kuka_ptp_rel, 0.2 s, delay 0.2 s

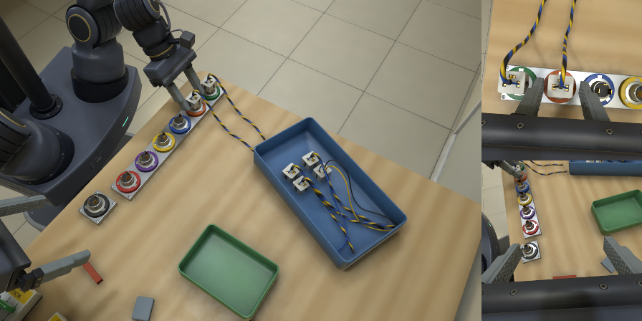R joints 19 5 -16 77 32 97 80, 405 -355 204, 29 69 -66, 91 -41 -2, 110. L joints -3 12 38 119 -50 48 56, 411 59 51, 47 -9 -88, -19 -98 0, 46. Torso joints 285. Camera 731 -457 741, -19 49 -85, 93 36 0

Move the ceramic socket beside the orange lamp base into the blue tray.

L: PTP_REL {A1 -0.19, A2 0.26, A3 -0.05, A4 -0.02, A5 -0.23, A6 0.04, A7 0.30}
L: GRIP(6.5)
